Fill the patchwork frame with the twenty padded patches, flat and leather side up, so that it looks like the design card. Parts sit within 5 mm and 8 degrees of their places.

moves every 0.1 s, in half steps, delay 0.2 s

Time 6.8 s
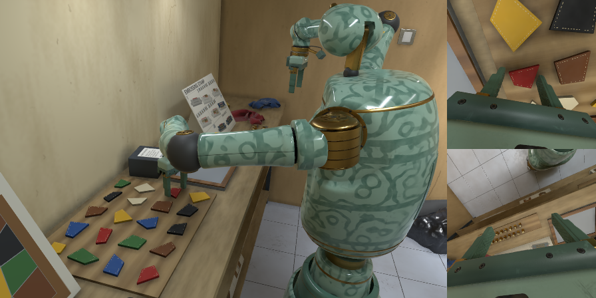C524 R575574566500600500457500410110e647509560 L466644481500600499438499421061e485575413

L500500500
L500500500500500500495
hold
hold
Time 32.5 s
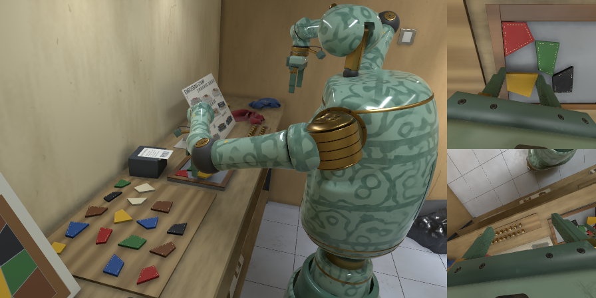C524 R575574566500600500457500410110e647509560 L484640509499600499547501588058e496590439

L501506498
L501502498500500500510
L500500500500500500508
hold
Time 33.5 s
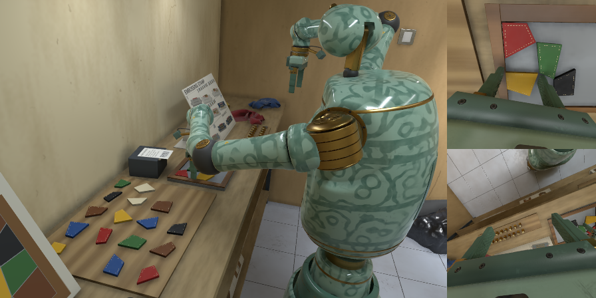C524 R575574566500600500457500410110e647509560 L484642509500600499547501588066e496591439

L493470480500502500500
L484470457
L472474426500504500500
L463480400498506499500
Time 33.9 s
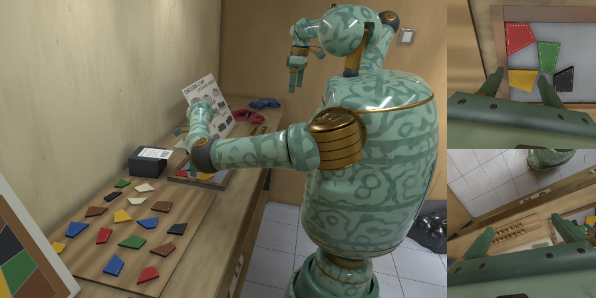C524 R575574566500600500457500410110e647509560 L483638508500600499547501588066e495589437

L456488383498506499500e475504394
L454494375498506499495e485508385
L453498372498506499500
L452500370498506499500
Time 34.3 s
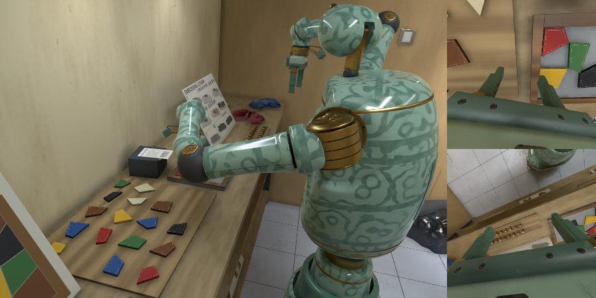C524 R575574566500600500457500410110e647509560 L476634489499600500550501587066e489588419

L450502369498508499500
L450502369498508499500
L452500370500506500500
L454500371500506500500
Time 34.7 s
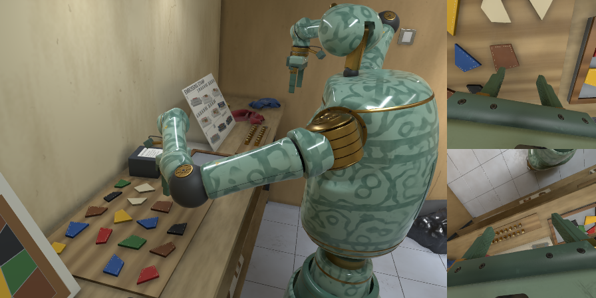C524 R575574566500600500457500410110e647509560 L467634463499600499554501584061e488589395

L452500370498506499500
L452502370498506499500
L453502372498506499500
L454502375500506500500
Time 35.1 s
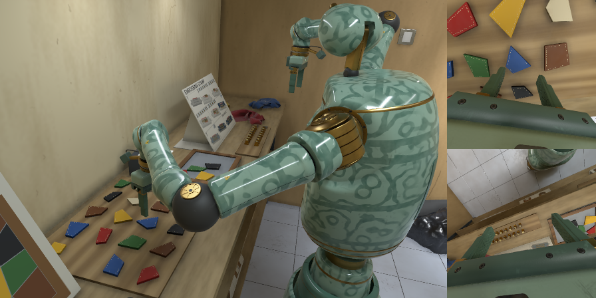C524 R575574566500600500457500410110e647509560 L457634436500600500558500581061e494587374

L457504381500506500500
L462510393499506502500
L469514418497504501500
L477514438497504501500
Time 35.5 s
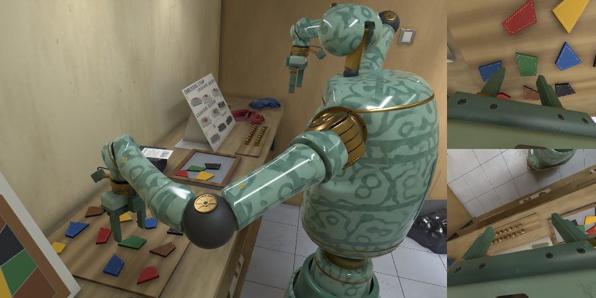C524 R575574566500600500457500410110e647509560 L447634410501600500562500579061e500584361

L486512463
L493508478
L498504492
L499502497500500500500
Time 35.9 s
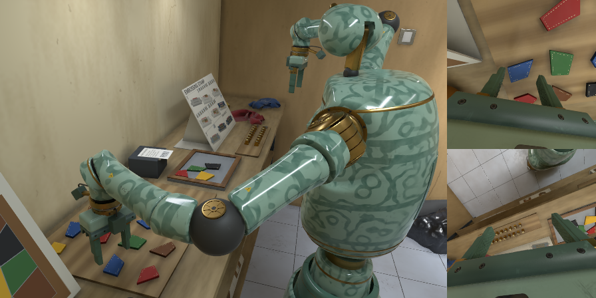C524 R575574566500600500457500410110e647509560 L442637396500600499564500577061e503584358

hold
hold
L502512501
L502524501
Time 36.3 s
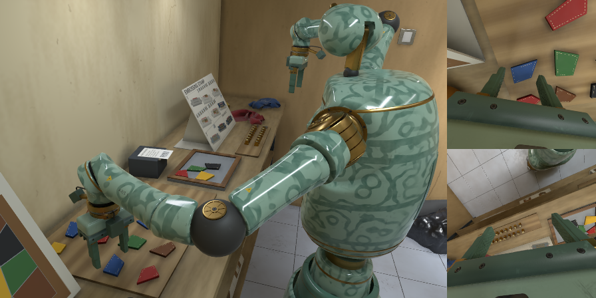C524 R575574566500600500457500410110e647509560 L442638395500600499564500577061e503584358

L500528500
L500522500
L502514501
L502506501500500500495
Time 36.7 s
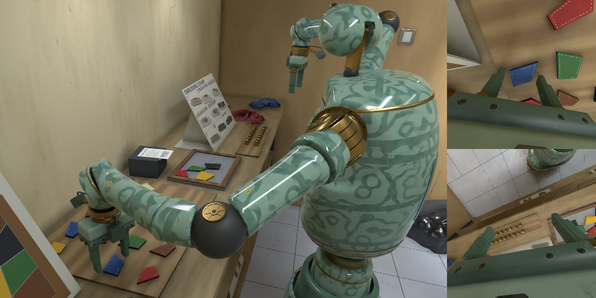C524 R575574566500600500457500410110e647509560 L442642395500600499564500577061e503586358

L500500500
L500498500500500500495
L500498500
L500500500500500500495
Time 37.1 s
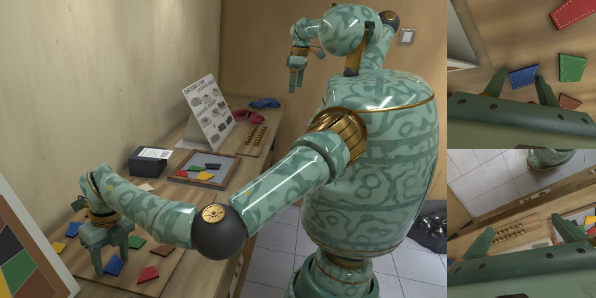C524 R575574566500600500457500410110e647509560 L442644395501600499564500577056e503587358

hold
L500498500500500500495
hold
L500498500500500500495
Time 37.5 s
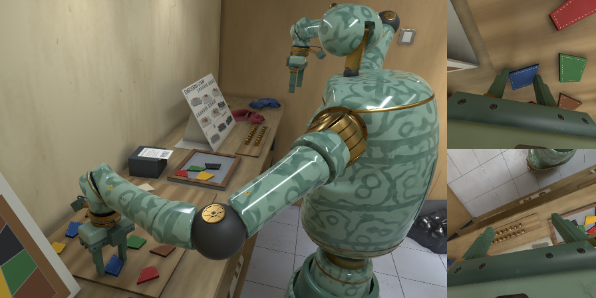C524 R575574566500600500457500410110e647509560 L442644395501600499564500577048e503587359

L501490498
L504478502499498502500
L510468519501488503500
L521466541500474500500
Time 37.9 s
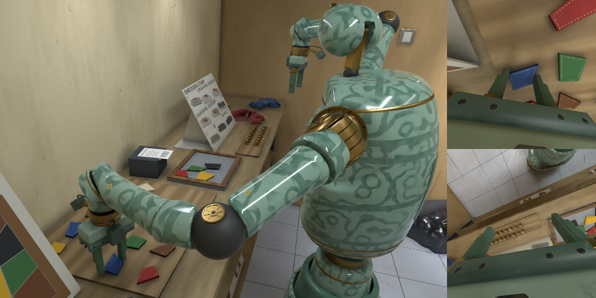C524 R575574566500600500457500410110e647509560 L442642395500600499564501577046e503586358

L536470567501456498500
L547476589501440498500
L556484607500430500500
L560490616500424500500
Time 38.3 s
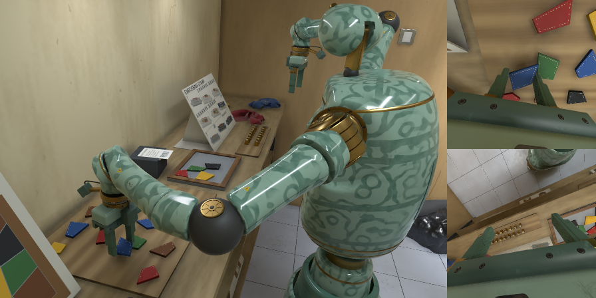C524 R575574566500600500457501410110e647509560 L447636405500600499544501590046e502584359

L561496619501422498500
L561498619501420498500
L563498620501420498500
L564498618502420501500
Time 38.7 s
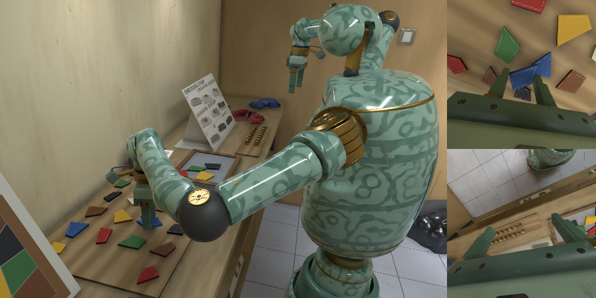C524 R575574566500600500457501410110e646509560 L459635429500600499491501600046e497585367

L564498618502420501500
L562498617500420500500
L562498617501420498500
L562498617503420499500
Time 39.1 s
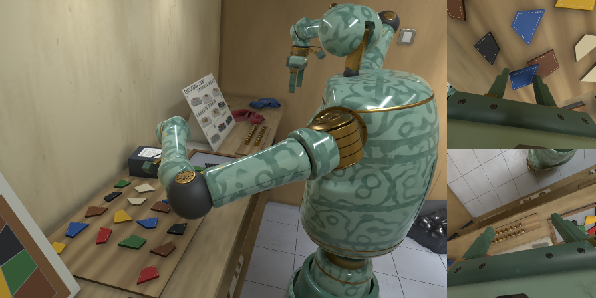C524 R575574566500600500457501410110e646509560 L472635454499600499438501579046e490585383

L562498617502422501500e490492608
L564498618502420501500e498490617
L565498619501420498500e507486617
L564496618503420499500e516480618
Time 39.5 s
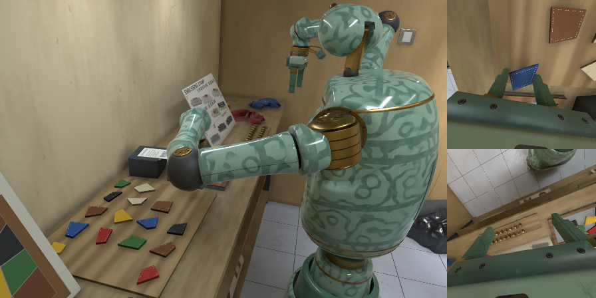C524 R575574566500600500457501410110e646509560 L484635479499600499406500533046e486582405

L564498618502420501500e527482619
L561500615502422501500
L556506607502428501500
L551512595502436501500
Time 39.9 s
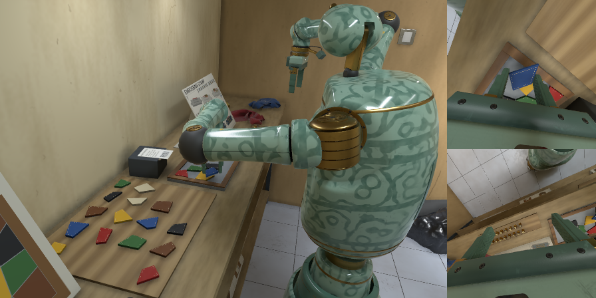C524 R575574566500600500457501410110e646509560 L497635503500600498403499476046e489579430

L540516578503448499500
L529520556504460500500
L518518535504474500500
L510512519502486501500
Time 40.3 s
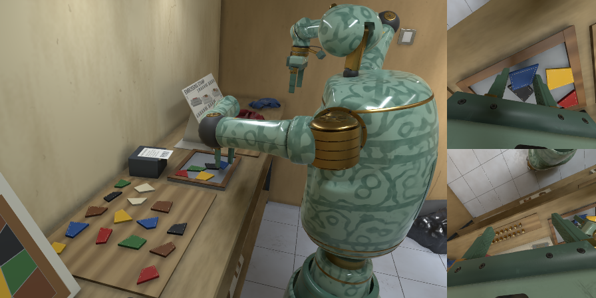C524 R575574566500600500457501410110e646509560 L507638522500600498421499438046e499577450

L503506506
hold
hold
hold
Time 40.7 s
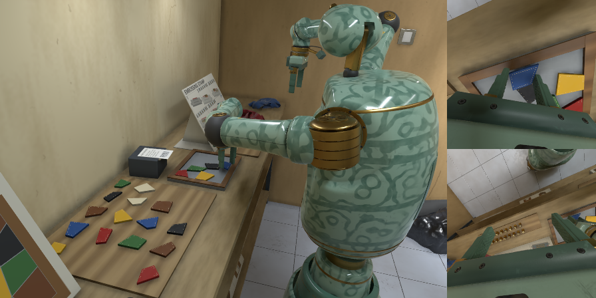C524 R575574566500600500457500410110e647509560 L509640526499600499427499431046e503578455

hold
hold
hold
L499500497
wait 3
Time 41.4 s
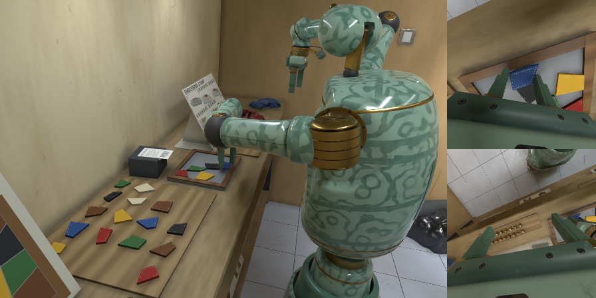C524 R575574566500600500457500410110e647509560 L508640526499600499427499431046e503578455

L500502500
L500506500
L500510500
L502512501
L502508501
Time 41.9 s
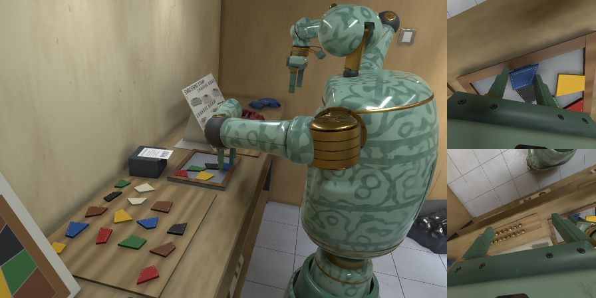C524 R575574566500600500457500410110e647509560 L508641525499600499427499432046e503578455

L501502498500500500510
L501502498500500500508
hold
hold
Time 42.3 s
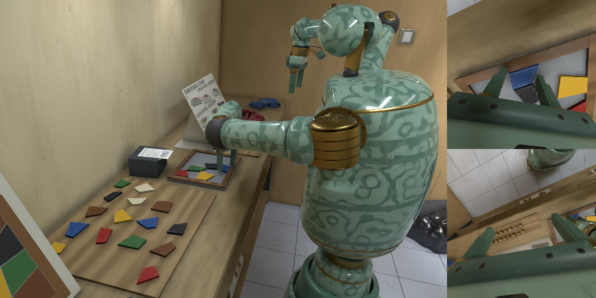C524 R575574566500600500457500410110e647509560 L508643526499600499427499432056e503579455

L500498500
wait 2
L500484500
L500472496500498500500
L494468477501494498500
L484470453500486500500
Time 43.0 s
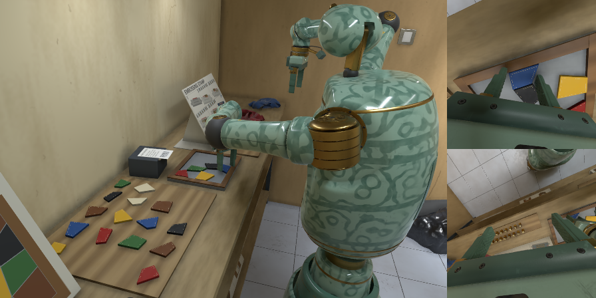C524 R575574566500600500457500410110e647509560 L508642526499600499427499432054e503579455

L472474421500478500500
L466480395500470500500
L460486376500466500500
L457492365498462499495
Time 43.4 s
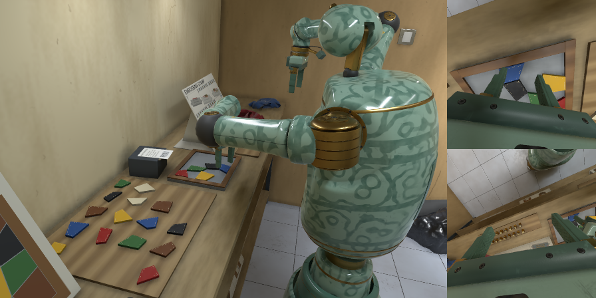C524 R575574566500600500457500410110e647509560 L505636517499600500434499425054e496574446

L455498360499460497500
L455500360499460497500e476494360
L455502360496462498497
L455502360496462498500
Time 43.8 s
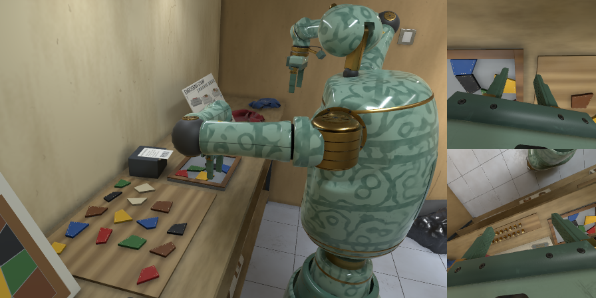C524 R575574566500600500457500410110e647509560 L497634490499600501456500410049e485570420

L455500360498460499500
L457500361498460499500
L455500360498460499500
L454502362498462499500
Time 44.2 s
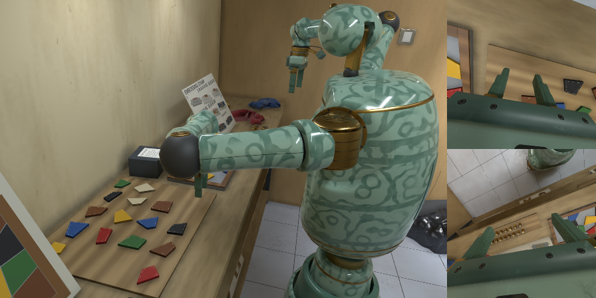C524 R575574566500600500457500410110e647509560 L488634462500600500482500402046e485569390

L455502360497462501500
L455502360497460501500
L457500361498460499500
L457502361498460499500
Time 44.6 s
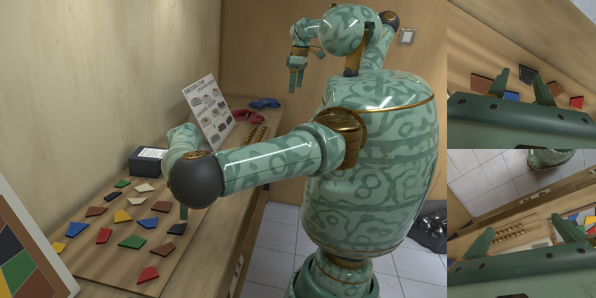C524 R575574566500600500457500410110e647509560 L479634433500600500510500400046e495567364

L458506371498464499500
L462510384497468501500
L471514410497476501500
L480516432497482501500
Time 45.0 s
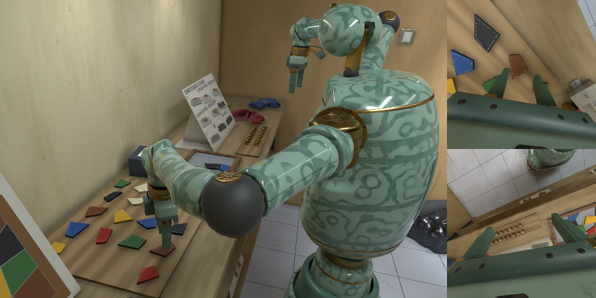C524 R575574566500600500457500410110e647509560 L470635405500600500537500407046e509566347

L486514458500488500500
L493510478500494500500
L499504490
hold
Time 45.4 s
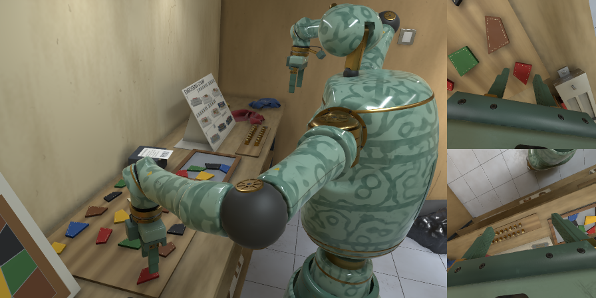C524 R575574566500600500457500410110e647509560 L465638390500600500549500413046e515566342

hold
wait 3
L499500502
L499500502500498500500
hold
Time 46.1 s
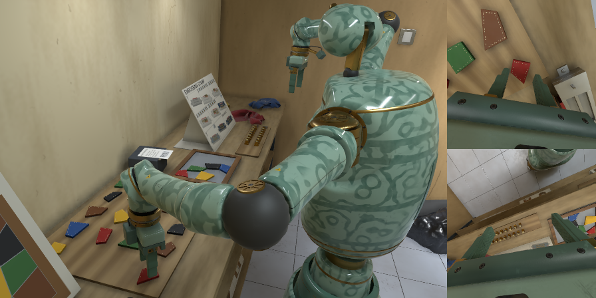C524 R575574566500600500457500410110e647509560 L465638389500600500550500413046e516566342

hold
L501512503500502500500
L500524504500504500500
L500528504
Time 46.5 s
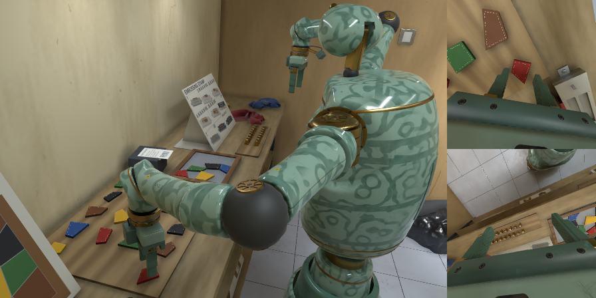C524 R575574566500600500457500410110e647509560 L465638389500600500551500414046e515566342

L501522503
L502512501
L500506500500500500495
hold
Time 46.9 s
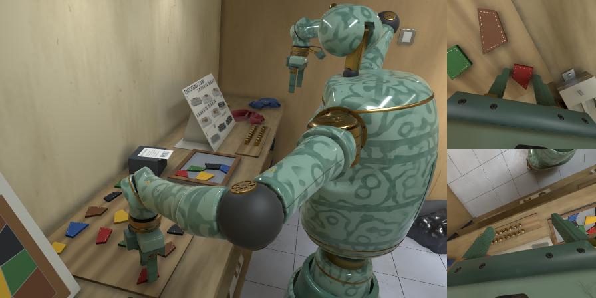C524 R575574566500600500457500410110e647509560 L465643390501600500549499413046e514567343

L500500500500500500495
hold
L501498498500500500495
hold
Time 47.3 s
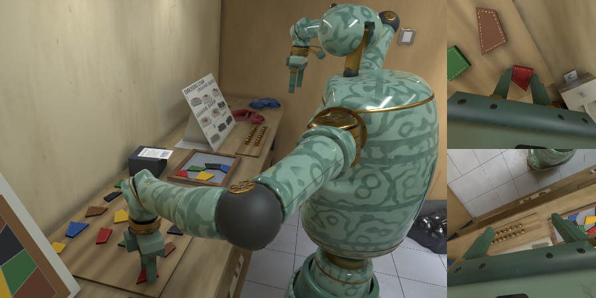C524 R575574566500600500457500410110e647509560 L465644390501600500549499413036e514568343

L500498500
L502488501
L503478504500502500495
L507470520499512502500
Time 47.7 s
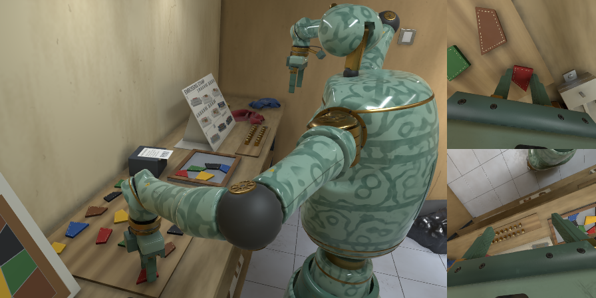C524 R575574566500600500457500410110e647509560 L465644390501600500549499413035e514567343

L514466542500524500500
L523468571500538500500
L530474596500550500500
L537484613500560500500e446498550
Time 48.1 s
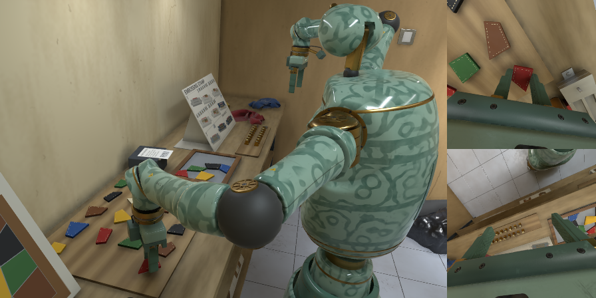C524 R575574566500600500457501410110e647509560 L466639394500600499542499409034e513567343

L539492621501566498500e439502563
L540496624501568498500e436508577
L542500625501568498500e438508582
L543500623502566501500e442508591
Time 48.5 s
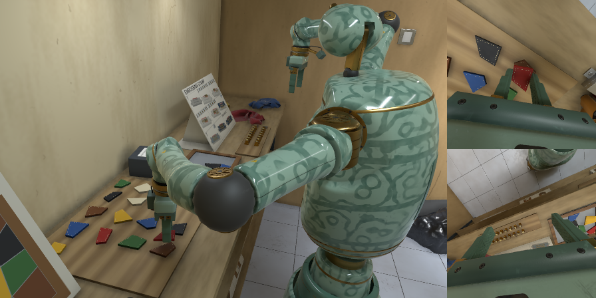C524 R575574566500600500457501410110e647509560 L473635416500600499502499400034e503567353

L543498623502566501500e447512603
L543498623500566500500
L542498625501566498500
L542500625503568499500
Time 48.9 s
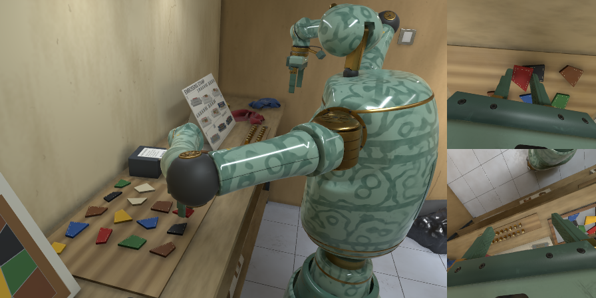C524 R575574566500600500457501410110e646509560 L481635442500600499454499411034e490569373

L541500622503568499500
L541498622502566501500
L540498624502566501500
L540498624502568501500
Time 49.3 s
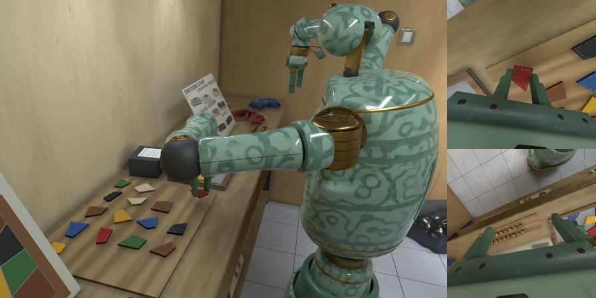C524 R575574566500600500457501410110e646509560 L490635468500600499418500443034e484572398

L539500621502566501500
L537506613502562501500
L532512601502554501500e539532596
L524518581502542501500
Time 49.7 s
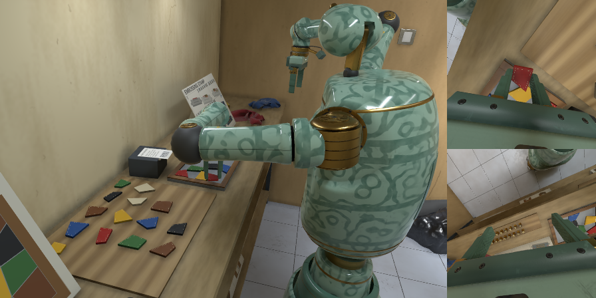C524 R575574566500600501457501410110e646509560 L498635494500600498401500488034e486575424

L519520558502532501500
L511516535502520501500
L503512520502510501500
hold
